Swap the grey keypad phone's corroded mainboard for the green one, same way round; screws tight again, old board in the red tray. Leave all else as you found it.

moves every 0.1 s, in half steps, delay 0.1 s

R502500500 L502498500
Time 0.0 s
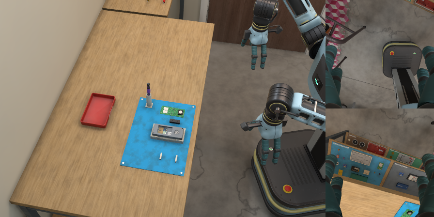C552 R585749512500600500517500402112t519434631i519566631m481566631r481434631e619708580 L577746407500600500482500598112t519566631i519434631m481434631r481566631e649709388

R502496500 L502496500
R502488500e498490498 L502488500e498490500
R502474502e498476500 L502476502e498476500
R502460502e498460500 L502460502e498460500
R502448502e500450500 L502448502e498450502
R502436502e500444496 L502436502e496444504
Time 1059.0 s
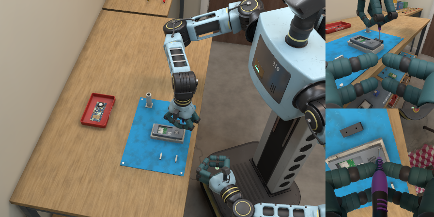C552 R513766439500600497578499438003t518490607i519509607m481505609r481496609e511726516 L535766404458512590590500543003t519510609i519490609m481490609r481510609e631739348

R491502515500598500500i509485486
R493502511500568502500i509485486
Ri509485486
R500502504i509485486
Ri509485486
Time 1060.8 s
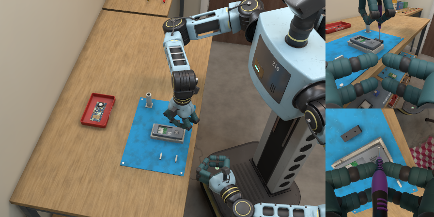C552 R514764438500600497589499455003t518490607i519509607m481505609r481496609e510723515 L534766404458512590590500543003t519510609i519490609m481490609r481510609e631739348

R524494500498346500500i509485486
R525496506500346500500i509485486
R523496508500346500500i509485486
R521496514500346500500i509485486
R520496518500346500500i509485486
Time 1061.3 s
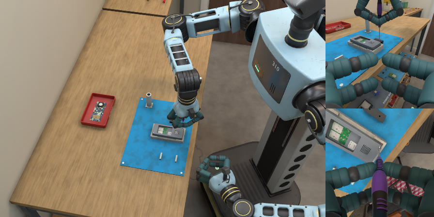C552 R519764439502600498582499557003t518490607i519509607m481505609r481496609e509720515 L534766404458512590590500543003t519510609i519490609m481490609r481510609e631739348

R514496523500346500500i509485486
R510496525500346500500i509485486
R506498526500346500500i509485486
R502498526500346498500i509485486
R496498524500346498500i509485486
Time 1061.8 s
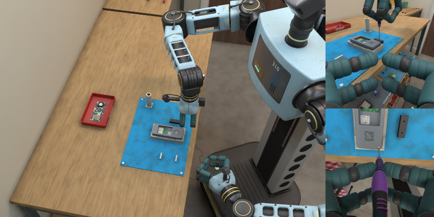C552 R520763443502600501489499599003t518490607i519509607m481505609r481496609e509717518 L534766404458512590590500543003t519510609i519490609m481490609r481510609e631739348

R490500523500346498500i509485486
R486500521500346500500i509485486
R481500518498346500500i509485486
R479498514498346500500i509485486
R479498510498346500500i509485486
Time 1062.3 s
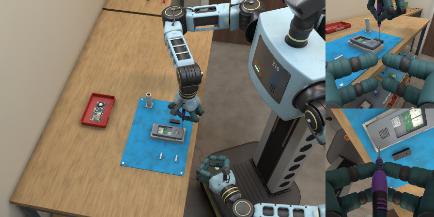C552 R517763447500600503408499539003t518490607i519509607m481505609r481496609e508715521 L534766404458512590590500543003t519510609i519490609m481490609r481510609e631739348

R478498504500346500500i509485486
R478500500500346500500i509485486
R477500494500346500500i509485486
R479500488500346500500i509485486
R485498485498346500500i509485486
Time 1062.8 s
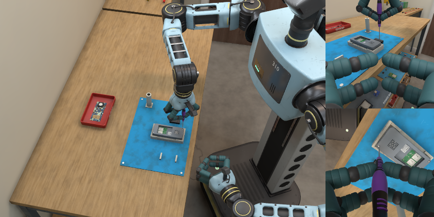C552 R513763446498600501422499437003t518490607i519509607m481505609r481496609e508713522 L534766404458512590590500543003t519510609i519490609m481490609r481510609e631739348

R488498483498346500500i509485486
R493498485498380500500i509485486
R497498490500426502500i509485486
Ri509485486
Ri509485486
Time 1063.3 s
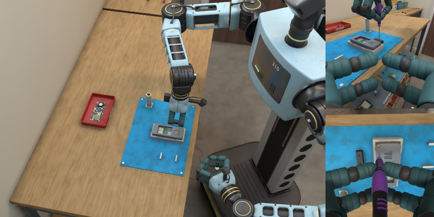C552 R511763443497600499485499401003t518490607i519509607m481505609r481496609e508712520 L534766404458512590590500543003t519510609i519490609m481490609r481510609e632739348

Ri509485486
Ri509485486
R502502504i509485486
R502506504i509485486
R504510504i509485486
R504512502i509485486
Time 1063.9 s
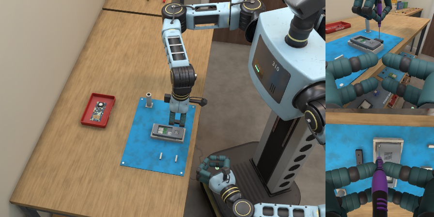C552 R511764443497600499486499401003t518490607i519509607m481505609r481496609e508712520 L534766404458512590590500543003t519510609i519490609m481490609r481510609e632739348

R502510502500498498500i509485486
R502508502i509485486
R502506502i509485486
R502506502498500500500i509485486
R500506502i509485486
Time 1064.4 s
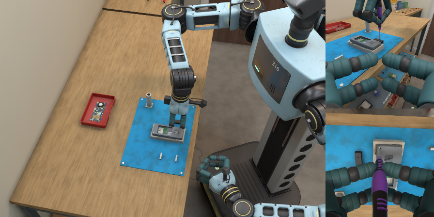C552 R511766443498600499486499401003t518490607i519509607m481505609r481496609e508713520 L534766404458512590590500543003t519510609i519490609m481490609r481510609e632739348

Ri509485486
Ri509485486
Ri509485486
Ri509485486
Ri509485486
Ri509485486
R503502506500524500500i509485486
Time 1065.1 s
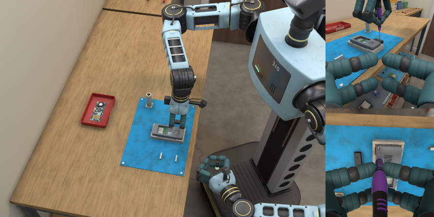C552 R511766443498600499486498401003t518490607i519509607m481505609r481496609e508713520 L535766404458512590590500543003t519510609i519490609m481490609r481510609e631739348

R505502512502556500500i509485486
R507502515502586500500i509485486
R510502517500600502500i509485486
R512502517500606502500i509485486
R513502515500608500500i509485486
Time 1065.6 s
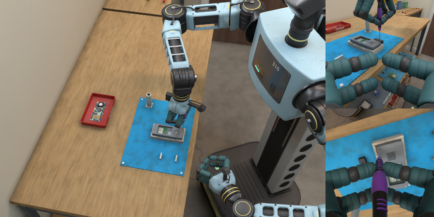C552 R512766445497600500445499416003t518490607i519509607m481505609r481496609e508714522 L534766404458512590590500543003t519510609i519490609m481490609r481510609e631739348

R513502513500610500500i509485486
R515504511500610500500i509485486
R517502509502610500500i509485486
R519502506502608500500i509485486
R518502504502608500500i509485486
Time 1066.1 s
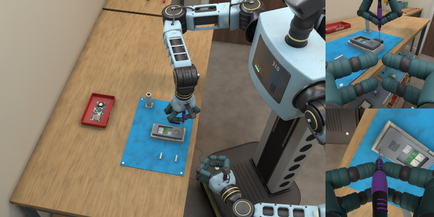C552 R515766447498600502403499477003t518490607i519509607m481505609r481496609e509716522 L535766404458512590590500543003t519510609i519490609m481490609r481510609e631739348

R518502502500608500500i509485486
R518502500500610500500i509485486
R518504496500610500500i509485486
R518504494500608500500i509485486
R515502491500608500500i509485486
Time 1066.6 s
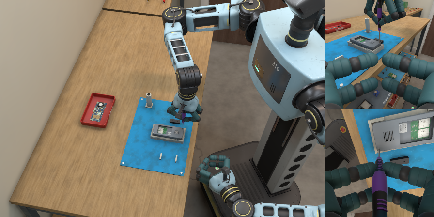C552 R518766447500600502413499549003t518490607i519509607m481505609r481496609e509718521 L535766404458512590590500543003t519510609i519490609m481490609r481510609e631739348

R513502489502608500500i509485486
R511502487502608500500i509485486
R509502487500608500500i509485486
R507502487500610500500i509485486
R505502486500610500500i509485486
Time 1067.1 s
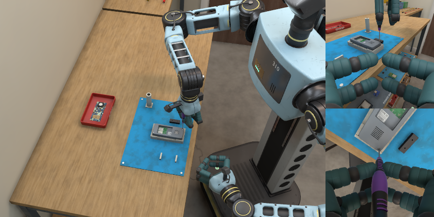C552 R520766444502600502469499595003t518490607i519509607m481505609r481496609e509720518 L535766404458512590590500543003t519510609i519490609m481490609r481510609e631739348

R503502486500610498500i509485486
R499504484500608500500i509485486
R497504486500608500500i509485486
R495504486500608500500i509485486
R491502489500610500500i509485486
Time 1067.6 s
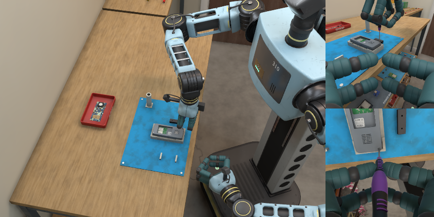C552 R520766441503600500542499591003t518490607i519509607m481505609r481496609e510722516 L535766404458512590590500543003t519510609i519490609m481490609r481510609e631739348

R489502489500610500500i509485486
R487502491500610500500i509485486
R487502493500608500500i509485486
R486502495498608500500i509485486
R484502499498608500500i509485486
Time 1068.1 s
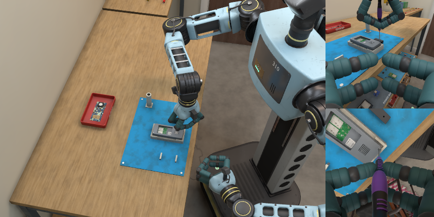C552 R518766438502600498593499537003t518490607i519509607m481505609r481496609e510724514 L535766404458512590590500543003t519510609i519490609m481490609r481510609e631739348

R484504501498610500500i509485486
R484504503500610500500i509485486
R484504505500610500500i509485486
R485502507500608500500i509485486e499496508
R485502511500608500500i509485486e497490510
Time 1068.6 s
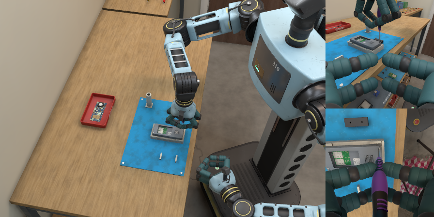C552 R514766438500600497593499464003t518490607i519509607m481505609r481496609e511726515 L535766404458512590590500543003t519510609i519490609m481490609r481510609e631739348

R487504513500608500500i509485486
R489504515498608500500i509485486
R493502513498586500500i509485486
Ri509485486
R499504506500524500500i509485486
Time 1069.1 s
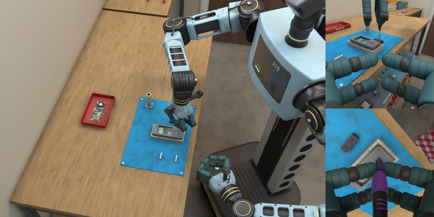C552 R512766440498600497549498413003t518490607i519509607m481505609r481496609e511725517 L535766404458512590590500543003t519510609i519490609m481490609r481510609e631739348

Ri509485486
Ri509485486
Ri509485486
R500500502i509485486
R500494502i509485486
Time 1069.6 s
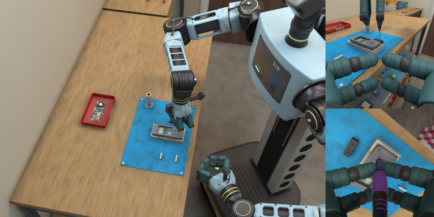C552 R512766440498600498543499410003t518490607i519509607m481505609r481496609e511725517 L535766404458512590590500543003t519510609i519490609m481490609r481510609e631739348

R502490502500496500500i509485486
R504490500500484500500i509485485
R506490497500462500500i509485485
R509494493498422502500i509485486
R513494489498386502500i509485486
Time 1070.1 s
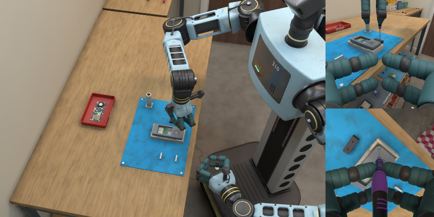C552 R512765440499600498559499419003t518490607i519509607m481505609r481496609e510724516 L534766404458512590590500543003t519510609i519490609m481490609r481510609e632739348

R519496488498360500500i509485486
R521496492500350500500i509485485
R524494496500346500500i509485485
R524496502500346500500i509485486
R525494508500346500500i509485486
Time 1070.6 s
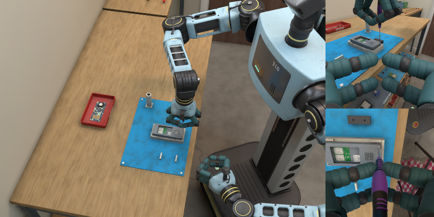C552 R516764438501600497600499507003t518490607i519509607m481505609r481496609e510721515 L534766404458512590590500543003t519510609i519490609m481490609r481510609e631739348

R523494512500346500500i509485486
R522494516500346500500i509485485
R516496521500346500500i509485485
R512498523500346498500i509485486
R508498525500346498500i509485486
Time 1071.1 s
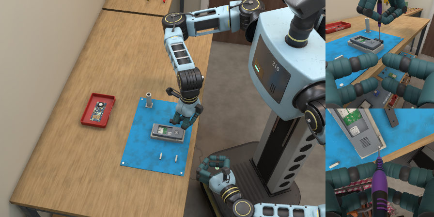C552 R520763441503600500542499591003t518490607i519509607m481505609r481496609e509718516 L534766404458512590590500543003t519510609i519490609m481490609r481510609e631739348

R502498526500346498500i509485486
R498498526498346500500i509485485
R492498525498346500500i509485485
R488500523498346500500i509485486
R484500520500346500500i509485486
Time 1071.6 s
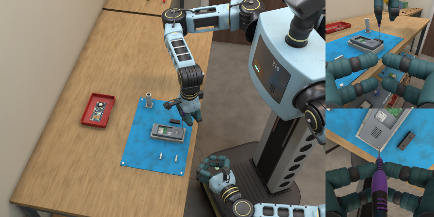C552 R519763445502600502440499580003t518490607i519509607m481505609r481496609e509716520 L534766404458512590590500543003t519510609i519490609m481490609r481510609e632739348

R481500516500346500500i509485486
R479498512500346500500i509485485
R478498506500346500500i509485485
R478500502500346500500i509485486
R478500496500346500500i509485486
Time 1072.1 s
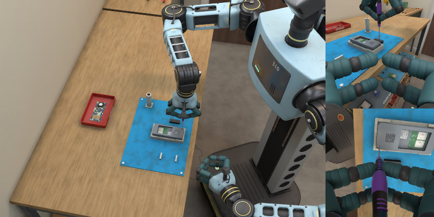C552 R515763447499600503401499486003t518490607i519509607m481505609r481496609e508714522 L534766404458512590590500543003t519510609i519490609m481490609r481510609e632739348

R479498492498346500500i509485486
R483498487498346500500i509485485
R486498483498344500500i509485485
R490500483500358500500i509485486
R495500486500402500500i509485486
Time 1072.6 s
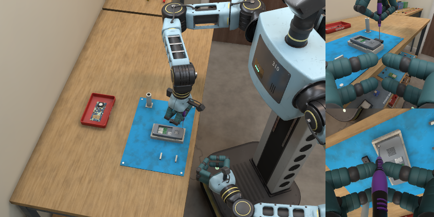C552 R511763444498600500464499407003t518490607i519509607m481505609r481496609e508712521 L534766404458512590590500543003t519510609i519490609m481490609r481510609e631739348

Ri509485485
Ri509485485
Ri509485486
R500498504498498502500i509485486
Ri509485485
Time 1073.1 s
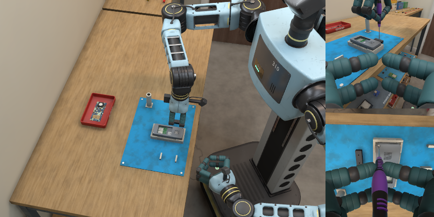C552 R511763443497600499486499401003t518490607i519509607m481505609r481496609e508712520 L534766404458512590590500543003t519510609i519490609m481490609r481510609e631739348

Ri509485485
R502498502500500500500i509485486
R502504502i509485486
R504508502i509485485
R504512502i509485485
R504512502i509485486
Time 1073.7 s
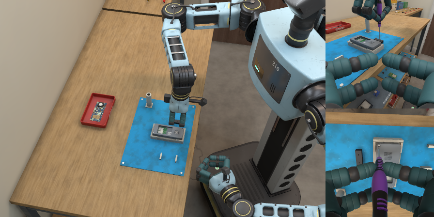C552 R511764443497600499486499401003t518490607i519509607m481505609r481496609e508712520 L534766404458512590590500543003t519510609i519490609m481490609r481510609e631739348

R502510502i509485486
R502508502i509485485
R502506502i509485485
R502506502i509485486
Ri509485486
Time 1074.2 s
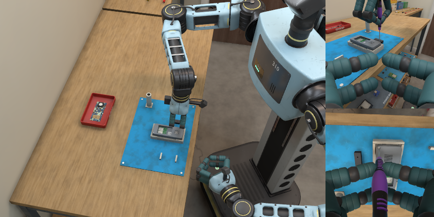C552 R511766443497600499486499401003t518490607i519509607m481505609r481496609e508713520 L534766404458512590590500543003t519510609i519490609m481490609r481510609e631739348

R500504504i509485486
Ri509485486
Ri509485486
Ri509485486
Ri509485486
R502502504500510500500i509485486
R503502508500540500500i509485486
R505502514500572500500i509485486
